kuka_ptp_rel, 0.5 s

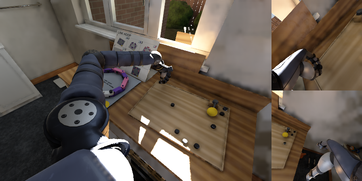R joints 111 36 -80 112 79 -96 74, 500 -97 1061, 0 0 -100, 100 0 0, 96, tips 15 -12 123, 21 106 124, 4 106 125, -13 107 122, -28 104 102. L joints 78 71 -88 85 74 -46 22, 602 466 798, 0 0 -100, -100 -3 0, 14, tips 15 -29 125, 24 -59 126, 6 -57 125, -10 -42 56, -22 -42 51. Torso joints 568. Head 56 43. Camera 97 69 1284, 41 60 -69, 83 -56 0

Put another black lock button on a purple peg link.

R: PTP_REL {A1 -0.06, A2 0.03, A3 -0.03, A4 -0.09, A5 -0.03, A6 0.07, A7 -0.10}
L: PTP_REL {A1 -2.61, A2 20.07, A3 1.56, A4 15.81, A5 -1.87, A6 0.19, A7 5.89}
L: GRIP(0.4)
L: SET_thumb({thumb_x 0.0, thumb_y -1.1, thumb_z -0.3})
L: SET_middle({middle_x 0.3, middle_y 1.1, middle_z -0.2})
